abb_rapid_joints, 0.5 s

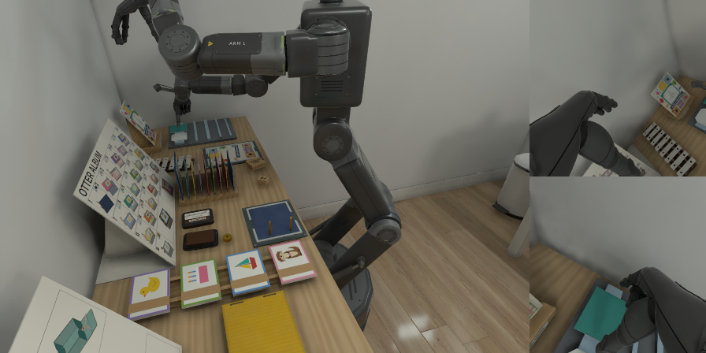R joints 45 12 -18 51 -13 -76 83, 643 -341 863, 18 7 -98, 35 -94 0, 68, tips 15 -10 124, 15 103 125, 7 44 74, -10 40 66, -21 39 59. L joints 89 4 -48 76 43 -105 47, 562 -6 1267, 1 -5 -100, -100 6 -2, 96, tips 15 12 123, 21 -106 124, 4 -106 125, -13 -107 122, -28 -104 102. Torso joints 384. Base. Camera 56 984 1419, 12 -83 -54, -99 -12 -5
T_ROB_R: MoveAbsJ [45.4,12.2,-18.3,51.4,-13.1,-75.5,83.1], vmax, fine, tool0;
T_ROB_R: g_MoveTo 68.3;
T_ROB_R: Set_thumb [14.6,-9.9,123.7];
T_ROB_R: Set_index [14.9,103.1,124.6];
T_ROB_R: Set_middle [6.6,43.8,74.1];
T_ROB_R: Set_ring [-10.0,40.2,66.0];
T_ROB_R: Set_little [-21.2,39.1,59.4];
T_ROB_L: MoveAbsJ [88.6,4.3,-47.8,75.8,42.6,-105.0,47.4], vmax, fine, tool0;
T_ROB_L: g_MoveTo 96.0;
T_ROB_L: Set_thumb [15.1,12.0,123.1];
T_ROB_L: Set_index [21.1,-105.7,124.2];
T_ROB_L: Set_middle [4.0,-106.3,125.3];
T_ROB_L: Set_ring [-12.5,-106.9,121.6];
T_ROB_L: Set_little [-28.1,-104.4,102.2];
Set_torso [383.6];
Set_base [0.0,0.0,0.0];

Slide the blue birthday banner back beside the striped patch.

T_ROB_R: MoveAbsJ [43.3,12.6,-18.5,55.1,-12.8,-76.6,82.0], vmax, fine, tool0;
T_ROB_R: g_MoveTo 58.7;
T_ROB_R: Set_thumb [14.5,-0.9,125.0];
T_ROB_R: Set_index [14.9,97.1,125.5];
T_ROB_R: Set_middle [6.6,43.8,74.2];
T_ROB_R: Set_ring [-10.1,40.2,65.9];
T_ROB_R: Set_little [-20.9,39.0,59.5];
